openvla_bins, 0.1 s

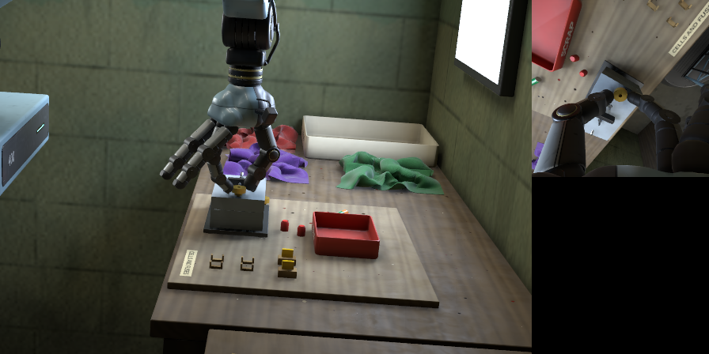R -48 6 1590, -6 96 26, -88 7 -46, 22, tips 0 -24 175, 30 126 155, 0 22 178, -30 126 155. Camera 1326, 7 -96 -26

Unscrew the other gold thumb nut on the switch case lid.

128 128 128 125 163 138 44 128 126 128 128 128 128 128 131 128 128 128 128
